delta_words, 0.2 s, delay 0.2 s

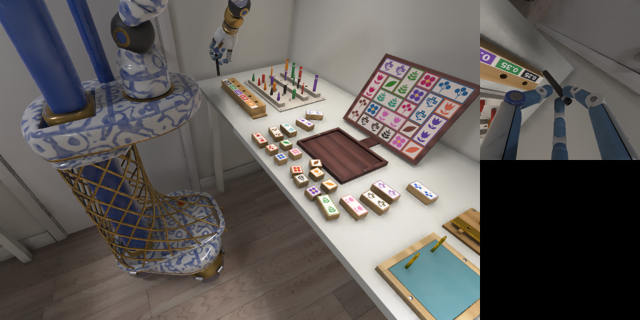R -95 347 1049, -36 81 45, -53 -58 62, 16, tips 0 -22 147, 12 6 149, -12 6 149. Base. Camera 1312, -1 65 76, 100 2 0

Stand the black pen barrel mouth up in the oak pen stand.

R left 1 close 15t500500500i495499498m505499498 B554500500
